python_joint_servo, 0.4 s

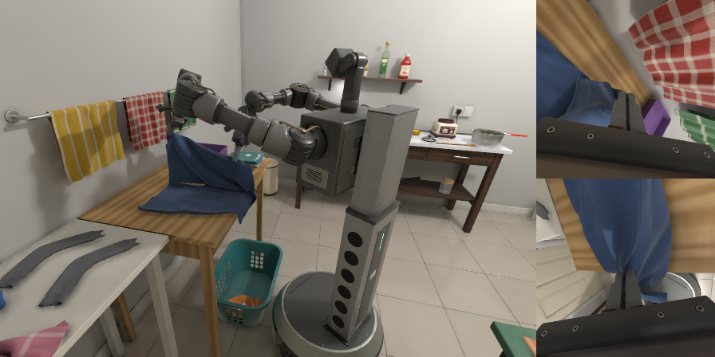R joints 106 -14 -98 71 -54 27 -28, 467 217 282, -15 45 -88, 54 -71 -45, 3. L joints 116 39 -105 76 -74 -11 17, 720 407 389, 58 20 -79, 79 -35 50, 2. Torso joints 658. Base. Camera -461 888 714, 66 -63 -42, -68 -73 2
right.servo_j([1.850, -0.252, -1.718, 1.243, -0.945, 0.470, -0.491])
right.gripper.move(0.003)
left.servo_j([2.030, 0.677, -1.841, 1.323, -1.289, -0.199, 0.304])
left.gripper.move(0.002)
torso.move(0.658)
base.move(0.000, 0.000, 0.000)

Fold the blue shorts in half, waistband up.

right.servo_j([1.850, -0.250, -1.717, 1.247, -0.944, 0.469, -0.491])
right.gripper.move(0.005)
left.servo_j([2.031, 0.676, -1.841, 1.323, -1.291, -0.200, 0.307])
left.gripper.move(0.000)
base.move(0.000, 0.000, -0.001)
